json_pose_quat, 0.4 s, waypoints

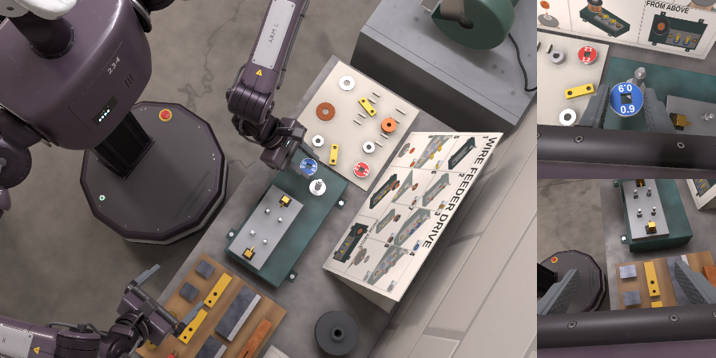R 446 -243 203, 5 72 -69, 100 -7 0, 110. L 520 151 132, 69 8 -72, 11 -99 0, 39. Base. Camera 633 -167 1401, -13 18 -97, 82 57 0
{"right": {"position": [0.446, -0.243, 0.203], "rotation": [0.266, -0.673, -0.628, -0.287], "gripper": 0.110}, "left": {"position": [0.520, 0.151, 0.132], "rotation": [0.021, -0.925, -0.053, -0.375], "gripper": 0.039}, "base": [0.000, 0.000, 0.000]}

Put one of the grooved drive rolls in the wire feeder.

{"left": {"position": [0.502, 0.053, 0.122], "rotation": [-0.020, -0.926, 0.043, -0.375], "gripper": 0.027}}
